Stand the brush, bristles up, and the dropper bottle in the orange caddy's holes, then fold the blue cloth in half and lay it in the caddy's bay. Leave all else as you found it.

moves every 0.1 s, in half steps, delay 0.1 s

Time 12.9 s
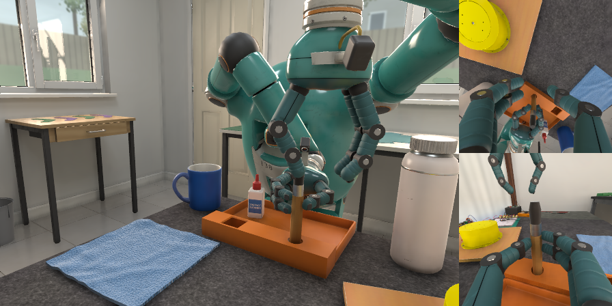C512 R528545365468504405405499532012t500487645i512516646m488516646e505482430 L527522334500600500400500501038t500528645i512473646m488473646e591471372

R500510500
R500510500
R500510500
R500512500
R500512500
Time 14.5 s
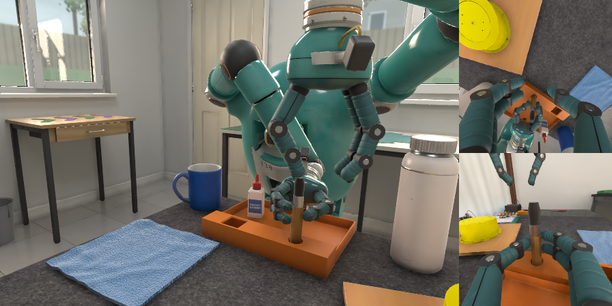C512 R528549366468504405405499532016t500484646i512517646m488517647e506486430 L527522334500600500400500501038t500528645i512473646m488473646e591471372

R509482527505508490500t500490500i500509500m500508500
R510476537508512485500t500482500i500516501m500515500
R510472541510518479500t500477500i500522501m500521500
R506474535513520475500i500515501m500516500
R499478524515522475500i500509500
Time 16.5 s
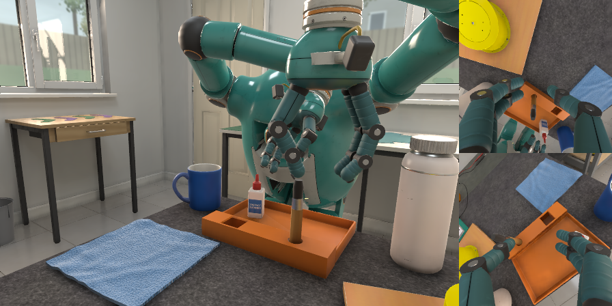C512 R524533388454578458469530590066t500458646i512541647m488541647e481473434 L527522334500600500400500502038t500528645i512473646m488473646e591472372

R486496519513522473500
R486498519515522475500
R484498520515522475500
R484502520515522475500
R484504522515520475500
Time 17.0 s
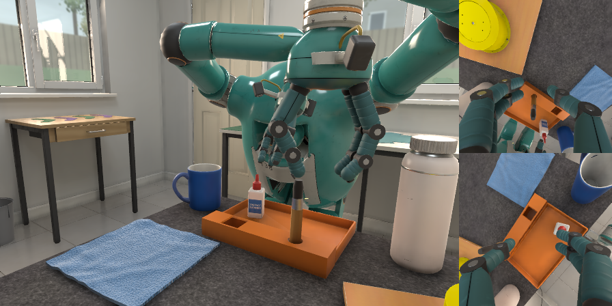C512 R520532394468592477495523597066t500458646i512541647m488541647e470476435 L527522334500600500400500501038t500528645i512473646m488473646e591472372

R484506522515520473500
R483506524513522473500
R481508524513522475500
R481506524515520475500
R486506519512516479500
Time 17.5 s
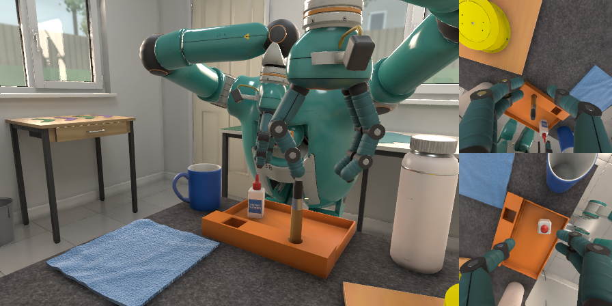C512 R516534401489599493519509598066t500458646i512541647m488541647e457482439 L527522334500600500400500502038t500528645i512473646m488473646e591472372

R488504515510514485500
R493502509505510490500
R497502506503504494500
hold
hold
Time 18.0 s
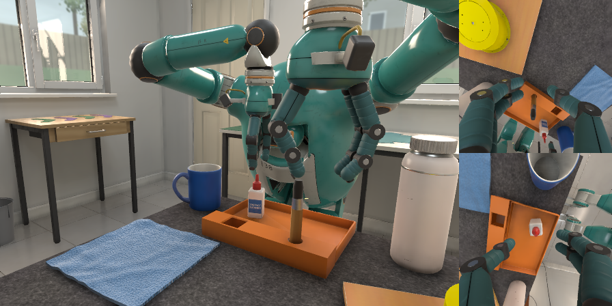C512 R514535404500600500528500596066t500458646i512541647m488541647e450486442 L527522334500600500400500501038t500528645i512473646m488473646e591472372

hold
R502532502t500505500i500495500m500495500e496512500
R504564504e494526495
R502578504502498500500t500505500i500495500m500495500e499538494
R502570502t500505500i500495500m500495500
R502550500t500505500i500495500m500495500
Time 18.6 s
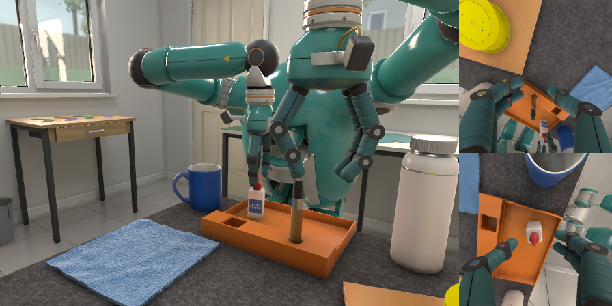C512 R515546404500600500527500596057t500462646i512537647m488536647e450491441 L527522334500600500400500501038t500528645i512473646m488473646e591471372

R500530500t500505500i500495500m500495500
R500512500t500505500i500494500m500495500
Rt500506500i500494500m500495500
Rt500506500i500494500m500495500
Rt500506500i500494500m500494500
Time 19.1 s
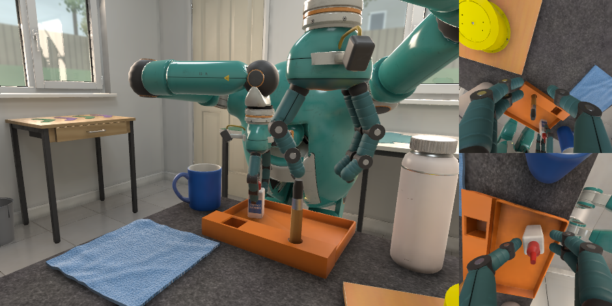C512 R515554404500600500527500596043t500470646i512530647m488530647e449496441 L527522334500600500400500502038t500528645i512473646m488473646e591471372

Rt500506500i500494500m500494500
Rt500506500i500494500m500495500
Rt500506500i500494500m500494500
Rt500502499i500498499m500499499
Rt500506497i500495498m500496498
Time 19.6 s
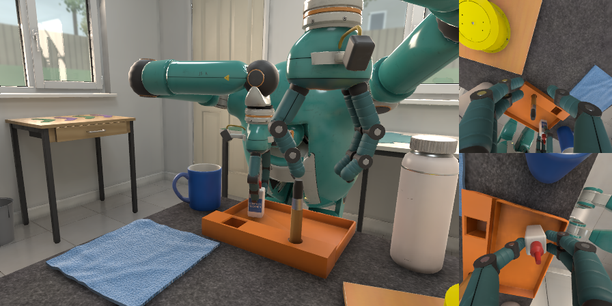C512 R515554404500600500527500596029t500477646i512523647m488523647e449496441 L527522334500600500400500502038t500528645i512473646m488473646e591471372

Rt500511496i500492497m500492497
Rt500515495i500489497m500490497
hold
R500496500i500489497
R498476496500502500500
R493454489500506500500
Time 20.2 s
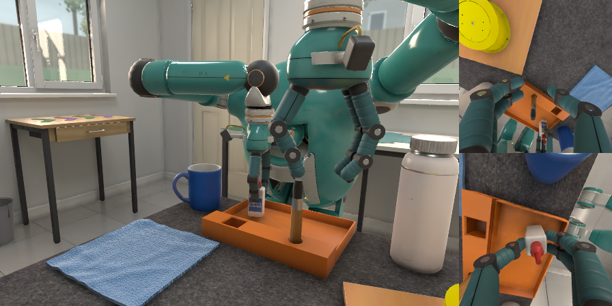C512 R515554404500600500527500596027t500478645i512522647m488522646e449495441 L527522334500600500400500501038t500528645i512473646m488473646e591471372

R483444468500514500500
R474448445500524500500
R463468428500530500500e511480495
R460490421500532500500e517490492
R465504430498528500500
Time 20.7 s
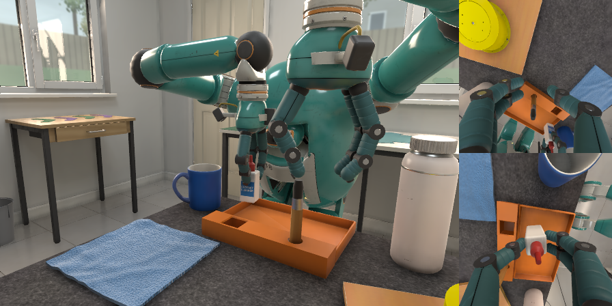C512 R509542394500600501542499591027t500478645i512522647m488522646e451489440 L527522334500600500400500502038t500528645i512473646m488473646e591471372

R473508447498522502500
R483512468500514502500
R492512485
R497510494498502500500
hold
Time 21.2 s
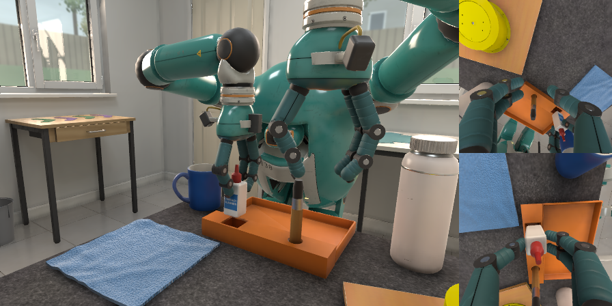C512 R503544381500600501557499582027t500478645i512522647m488522646e455491438 L527522334500600500400500501038t500528645i512473646m488473646e591471372

hold
hold
hold
R500500498502500500500
R498502496506500499500
R498504496508500497500
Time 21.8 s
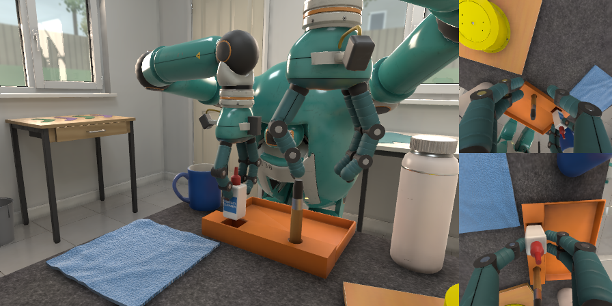C512 R502544381500600501558499582027t500478645i512522647m488522646e455491438 L527522334500600500400500502038t500528645i512473646m488473646e591471372

R498506496508500497500
R500508496506500497500
R500510498
R500512500
R500512500
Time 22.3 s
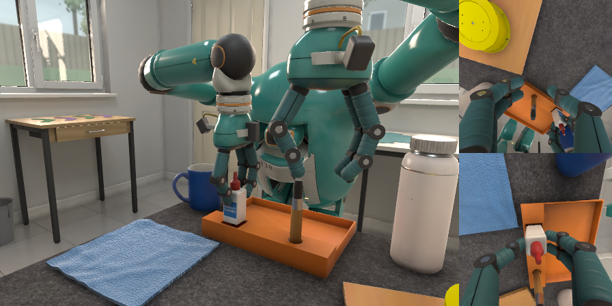C512 R502546380503600507558493581027t500478645i512522647m488522646e457493437 L527522334500600500400500501038t500528645i512473646m488473646e591471372

R500512500
R500510500
R500510500
R500512500
R500512500
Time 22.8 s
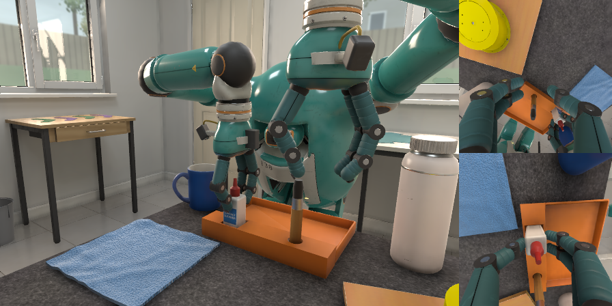C512 R502550380503600507558493581027t500478645i512522647m488522646e456495437 L527522334500600500400500501038t500528645i512473646m488473646e591471372

R500510500
R500510500
R500512500
R500512500
R500510500
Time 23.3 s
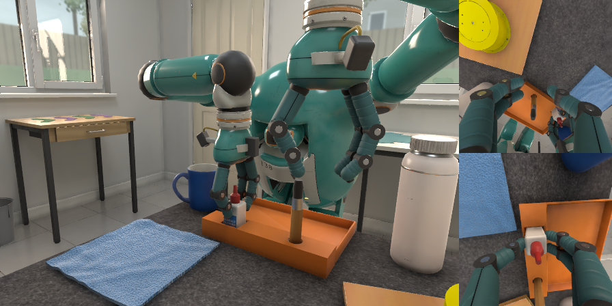C512 R502553380503600507558493581027t500478645i512522647m488522646e456497436 L527522334500600500400500501038t500528645i512473646m488473646e591471372

R500508500
hold
hold
Rt500510497i500491497m500493498 L485508506500490500500
R500498500t500503499i500497499m500497499 L468518513500480500500
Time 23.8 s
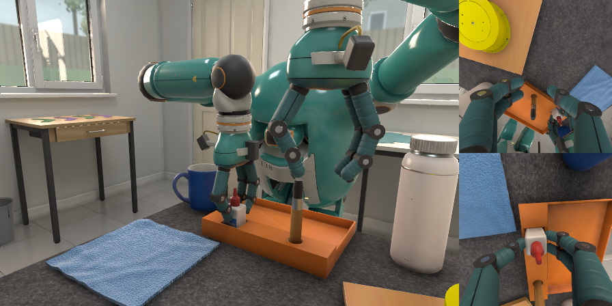C512 R502554380503600507558493581027t500478645i512522647m488522646e456498436 L526522334500600500400500501038t500528645i512473646m488473646e591471372

R500494500t500499500i500501500m500501500 L454530519500472500500
R498488500t500498500i500502500m500502500 L443536522500466500500
R489472505t500497500i500503500m500503500 L441538524500462500500
R479454512t500497500i500504500m500504500e483466512 L439538524500462500500
R458440516i500503500m500503500e472462519 L439536526500462500500
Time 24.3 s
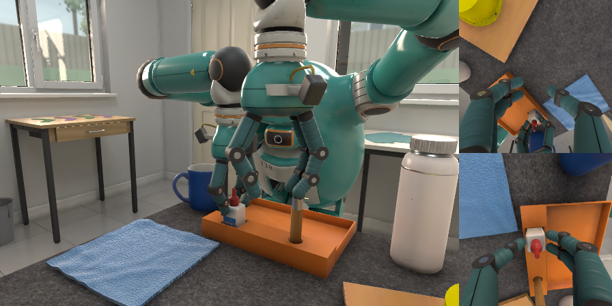C512 R501550381503600507558493581033t500475646i512525647m488525646e455496437 L513531340500600500404500471038t500528645i512473646m488473646e581474371

R436438513498498502500t500498500m500501500e461468528 L439536526500462500500
R415466501498496502500e459484530 L439536526500462502500
R403498488498494502500t500499500e463498526 L439540526500462502500
R397518481498496502500 L439542524500462500500
R398522479496496502500 L439542524498462500500
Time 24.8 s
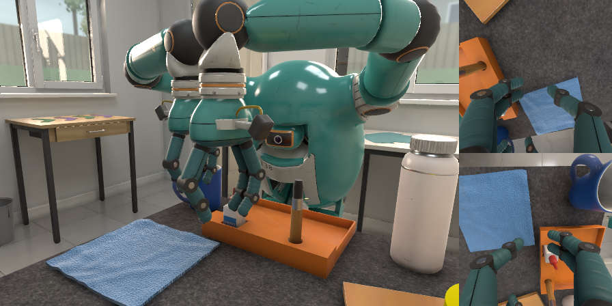C512 R480541381501600505555495583038t500472646i512527647m488527646e446490444 L496541347500600501421500439038t500528645i512473646m488473646e566478374

R397526481496496502500 L439548526498462500500
R399528481494496501500 L441554524500464500500
R406538480496496502500 L452556519500470500500
R413546483498496504500 L464550514500478502500
R437550487 L477534508500486502500
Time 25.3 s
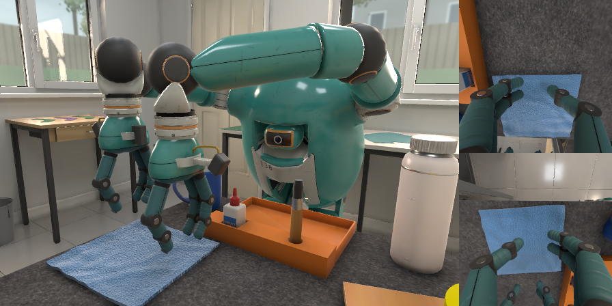C512 R453549376501600501552499585038t500472646i512527647m488527646e439495449 L481555353501600500444501417038t500528645i512473646m488473646e550487379

R459546492498500502500 L487518505500492500500
R476534496 L496508504
R486520497
hold
hold
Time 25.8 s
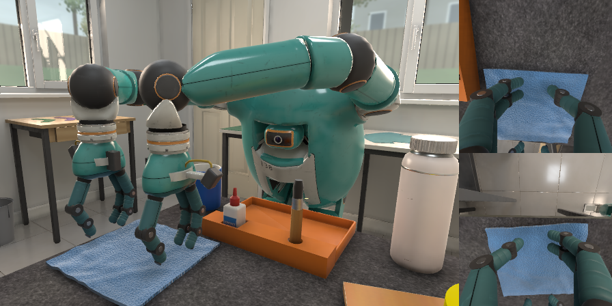C512 R444559374500600500552500586038t500472646i512527647m488527646e438501449 L479558354501600501449501414038t500528645i512473646m488473646e547490381

hold
hold
R498506500 L500506498
R498518500 L501518494498500502500
R498526500 L499528494
R498526500500498498500 L500526496
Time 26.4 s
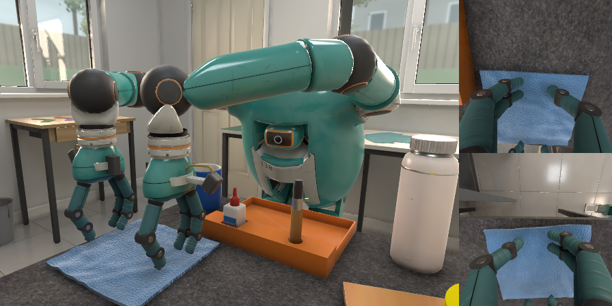C512 R444561374499600500552500585038t500472646i512527647m488527646e438502449 L479561353500600500449499414038t500528645i512473646m488473646e547491380

R498520500 L500520498
R500510500 L500512500
R502506500 L500508500
R500508500 L500508500
L500508500
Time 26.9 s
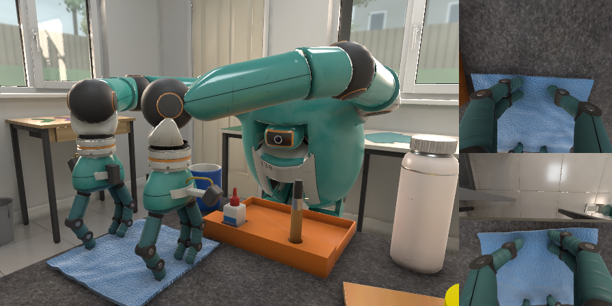C512 R444564374500600500551500586038t500472646i512527647m488527646e438505449 L479564353500600499449499414038t500528645i512473646m488473646e547494380

Lt500501500
Rm500501501
Rt500499500
hold
Rt500505500i500495500m500495500 Lt500496500i500504500m500504500
L500508500500502500500
Ri500495500m500495500 Lt500495500
Rt500505500i500494500m500494500 L500506498500500500500t500495500i500504500m500504500
R500508498t500505500i500494500 Lt500495500i500504500m500504500
Rt500505500i500494500m500494500 L498508498t500495500i500504500m500504500
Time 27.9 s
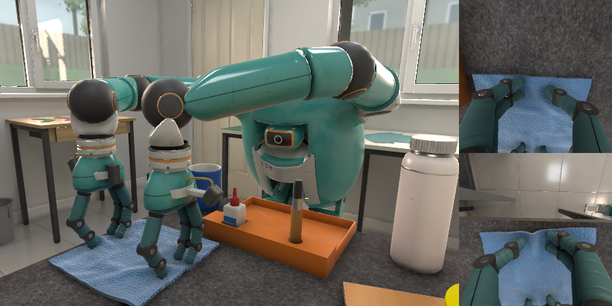C512 R444564374500600500551500586029t500477646i512522647m488522647e438505449 L479564353500600500448500415031t500523645i512476646m488476646e547494380

R500508500t500506500i500494500m500494500 Lt500495500i500505500m500505500
Rt500506500i500494500m500494500 Lt500495500
Rt500506500i500494500m500494500 Lt500495500i500505500m500505500
Rt500506499i500494499m500494499 Lt500495500i500505500m500505500
Rt500506499i500493499m500493499 Lt500495500i500505500m500505500
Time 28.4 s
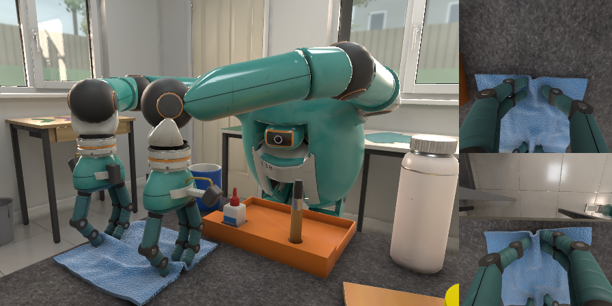C512 R444564374500600500551500586015t500483646i512516647m488516647e438505449 L478564353499600500448499415021t500517646i512479647m488480647e547494380

Rt500506499i500494499m500494499 Lt500495500i500505500m500505500
Rt500505500i500495500m500495500 Lt500494500i500505500m500505500
Rt500505500i500495500m500495500 Lt500494500i500505500m500505500
Rt500501500i500495500m500495500 Lt500494500i500505500m500505500
Rt500500499i500493499m500494499 Lt500494500i500506500m500506500
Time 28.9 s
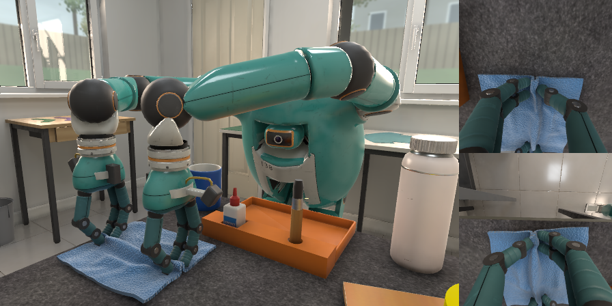C512 R444564374500600500551500586005t500488646i512511647m488511647e438505449 L478564353499600500448499415009t500511646i512484647m488484647e547494380

Ri500493499m500493499 Lt500493500i500506500m500506500
Ri500498499m500493499 Lt500498499i500507499m500506499
Li500502499m500507499
Rt500501500i500499499m500493499 L502510498m500507499
Rt500504499i500495498m500495498 L502508498m500507499
Rt500513494i500488495m500489494 Lt500497499i500503499m500503499
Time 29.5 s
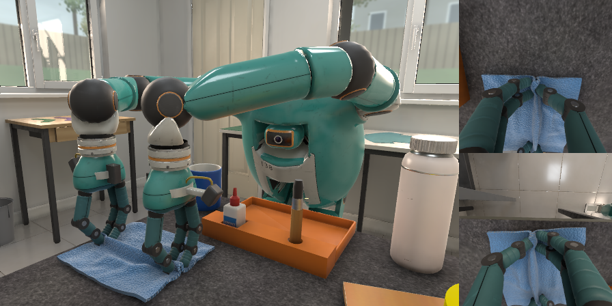C512 R444564375500600500551500586003t500487645i512509647m488506648e438505449 L479564353499600500448499415005t500510646i512486647m488490648e547494380

Rt500521489i500481491m500482490 L500508498t500488495i500509497m500509496
Rt500523488i500480490m500481490 Lt500479489i500516493m500515492
Rt500522488 Lt500474485i500521491m500520490
L500508498t500477486
hold
hold
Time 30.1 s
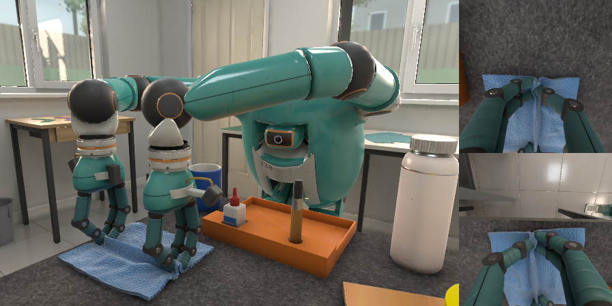C512 R444564374500600500551500586000t500490644i512506646m488505646e438505449 L479564353499600500448499415000t500506645i512490646m488491647e547494380

R500484500500502502500 L502484498
R502458500498502502500 L504458500498500500500
R506426503 L506426501498500502500
R511406507498502502500 L512406505498502502500
R521402512496502502500 L521402510496502502500
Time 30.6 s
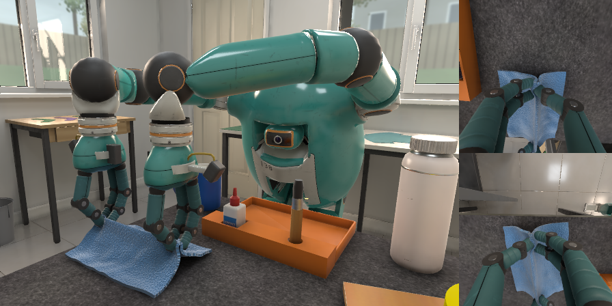C512 R445553375499600499552501585000t500490644i512506646m488504646e437501450 L479553353499600499448498415000t500506645i512490646m488491647e549488380

R530408521496502502500 L530408517496502502500
R543416533498502502500e488450521 L541416528496502502500
R554424540498502504500 L554424538496502502500
R563432547496502504500 L564432543498502502500
R567440549 L568440545498502502500
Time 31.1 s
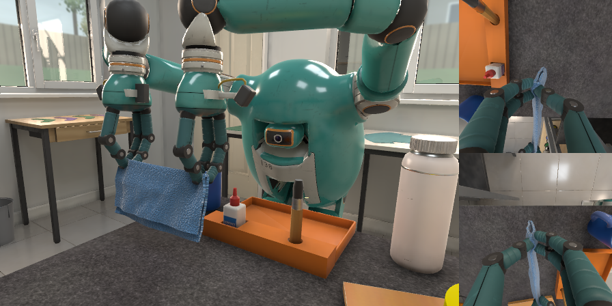C512 R456530383496600495553507584000t500490644i512506646m488504646e435488455 L490530360496600494446493416000t500506645i512490646m488492646e563471378

R569444549498502502500 L570444545498502502500
R575450548496504502500e505464509 L574450544496502502500
R584464543496504502500 L582462539496502504500e590468507
R589478535496502504500 L589476533496502504500e598480506
R594496524493502505500 L592496522494502503500e599510494
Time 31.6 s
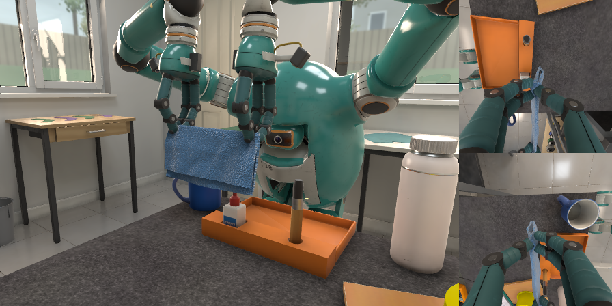C512 R477517395494599490555512582000t500489644i512506646m488504646e435479458 L511517372493599490445487418000t500506645i512490646m488492646e587460377

R595514514493502505500 L593516510493502505500
R594528508491502505500 L592528504493502505500
R588534503492502503500 L586532501491502505500
R570530501494500503500 L568528499494502503500
R550522501496500504500 L550520499496502502500
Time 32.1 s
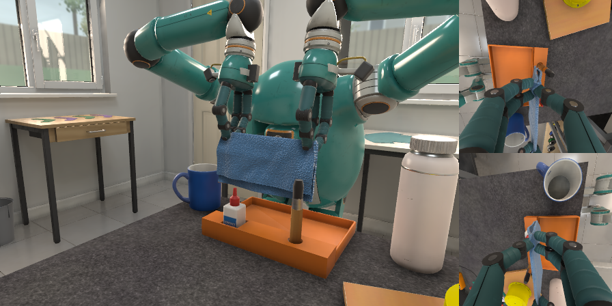C512 R502522398488598483556521580000t500489644i512506646m488504646e445477449 L535522374487598482444478420000t500506645i512490646m488492646e614465378

R524510501 L526510501
R506504501
hold
hold
L500502498
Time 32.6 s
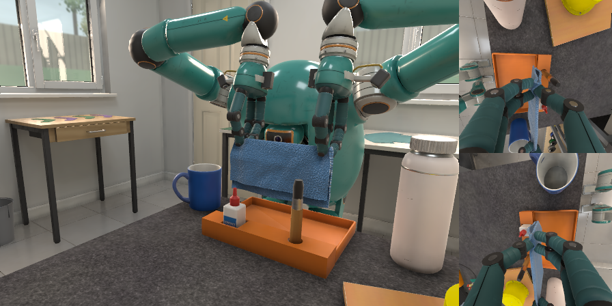C512 R506524398487597482556523580000t500489644i512506646m488504646e449478445 L539524374487597481444477420000t500506645i512490646m488492646e622468379

hold
L500500500
hold
hold
hold
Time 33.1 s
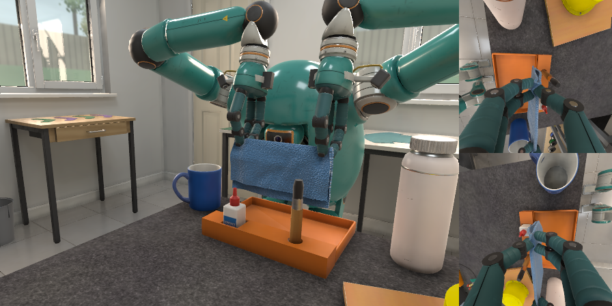C512 R506524398487597482556523580000t500489644i512506646m488504646e449478445 L540524374487597482444477420000t500506645i512490646m488492646e621468379

hold
hold
hold
R500514496496500502500 L499516494496500504500
R499530492494500503500 L497534490493502507500
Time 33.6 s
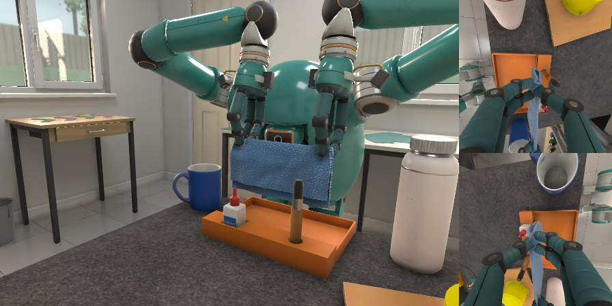C512 R506525398487597481556523580000t500489644i512506646m488504646e449478445 L539524374487597481444477421000t500506645i512490646m488492646e621468379

R497548488489500507500e498514496 L495548487491502509500
R495558485487500509500 L494556485489500509500
R495562489489498507500 L495560487489498507500
R497560494 L499560494e495512493
R504556504502500498500 L505556507500500500500
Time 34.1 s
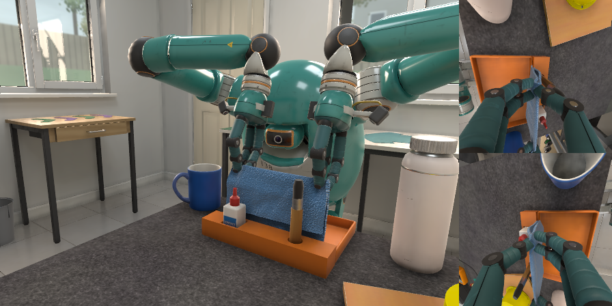C512 R505539394481594473553533578000t500489644i512505646m488504646e449483444 L538539370481594473446467423000t500506645i512490646m488492646e623473377

R512550517507500495500 L512550517506500497500
R517542526511500491500 L517544526513500491500
R521538530515500490500 L521538530515500490500
R523536533515500490500 L523536533515500490500
R525536535515500490500 L525536533515500490500
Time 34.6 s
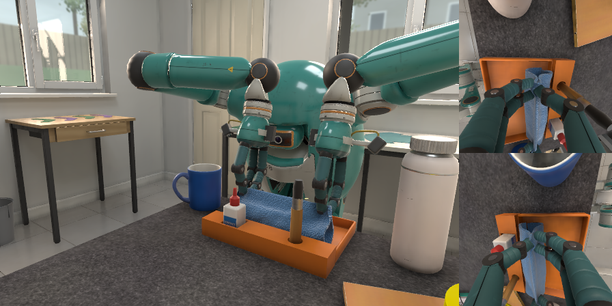C512 R509551400488597481555522580000t500489644i512505646m488504646e448491442 L542552376487597481444477420000t500506645i512490646m488492646e621476376

R523536535515500490500 L525536533515502490500
R521534532515500490500e500520498 L523534533515502490500
R517528526513500491500 L517528526513500491500
R512520517511500493500 L512520517509498493500
R507510511 L507512509504500496500i500516492
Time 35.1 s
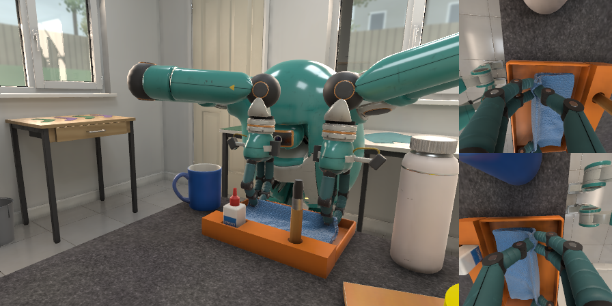C512 R515560408496600494557507582000t500490644i512506646m488504646e448497441 L548560384495600494442492419000t500506645i512490646m488492646e620478374

L502502502502500498500
hold
L500500500
Rt500521489 Lt500479487m500518491
Rt500514493i500489494m500490494 L500498500t500486492i500510495m500512494
R500498500t500501498i500503498m500504498 Lt500502498i500499499m500499498
R500496500t500492501i500512500m500513500 L500496500t500513501i500492501m500490500
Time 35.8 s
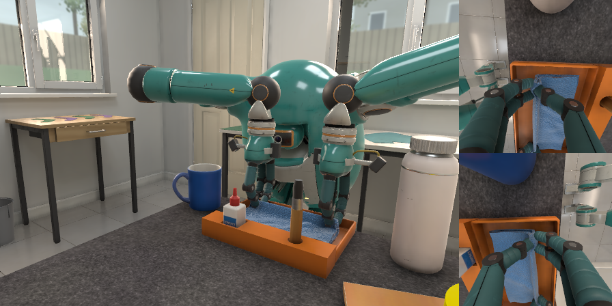C512 R516561409497600496557505582000t500489644i512506646m488504646e448499441 L549561385497600495443494418000t500506645i512490646m488492646e620479374

R500496500t500490502i500513501m500514501 L502496502t500515501i500491501m500489500
R504496504t500489502i500512501m500514501 L504494504t500515501i500491501m500489501
R505494509t500495501i500505501m500506501 L505494507t500506501i500496501m500495501
R509488511t500499500i500501500m500501500 L509490511t500501500i500499500m500499500
R510484515 L510486515t500498500m500501500
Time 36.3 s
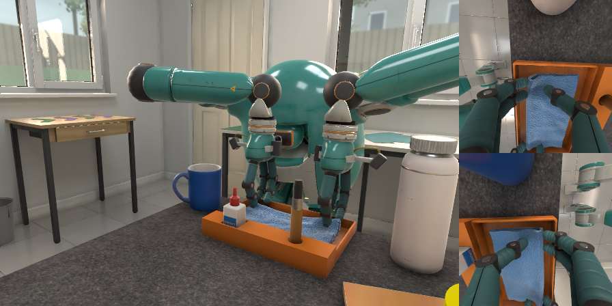C512 R516560410498600496557505582024t500479646i512520647m488520647e449498441 L549560386497600495443494418025t500522645i512481647m488480647e621478374

R512478519 L514478518
R514470522 L516470522
R516450520 L514450520
R514432518 L512432517e524476521
R509418513 L511418513e522470524
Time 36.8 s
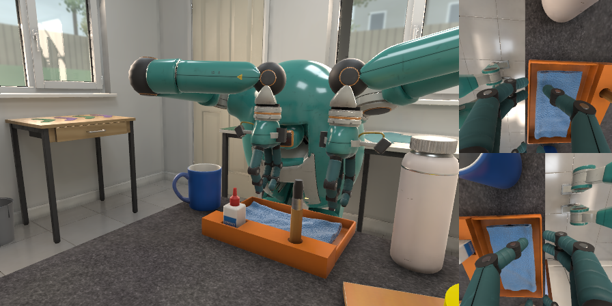C512 R520552415498600495557505582023t500480646i512519647m488519647e450494441 L553552391496600495443494418023t500520645i512481647m488481647e626476377

R505414509 L507416509
R504428504 L502430502
R500450500 L500450500
R498474498 L500474500
hold
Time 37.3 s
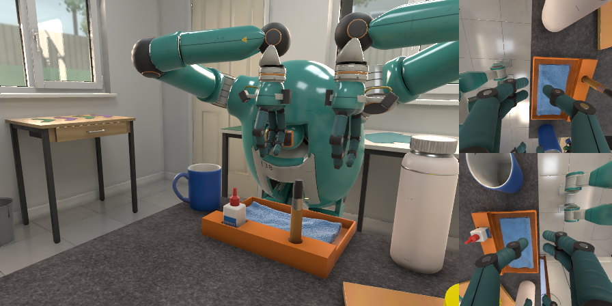C512 R521532417498600496557505582023t500480646i512519647m488519647e452483442 L554532393496600496442494418023t500520645i512481647m488481647e630470382

L500498498498500500500
hold
hold
hold
hold
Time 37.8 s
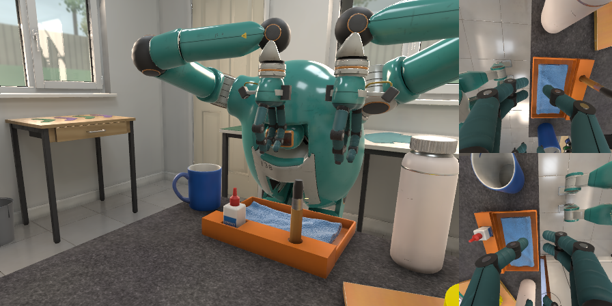C512 R521531417498600496557505582023t500480646i512519647m488519647e452482442 L554531393496600495442494419023t500520645i512481647m488481647e630470382

hold
hold
hold
hold
hold
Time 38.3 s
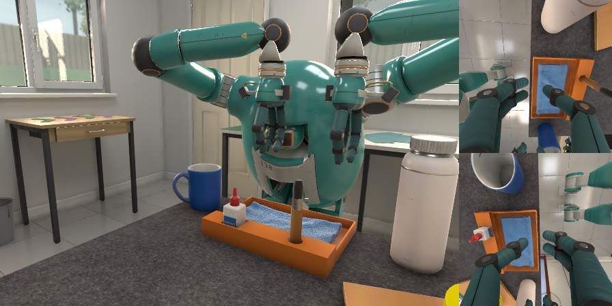C512 R521531417498600496557505582023t500480646i512519647m488519647e452482442 L554531393496600495442494419023t500520645i512481647m488481647e630470382

done
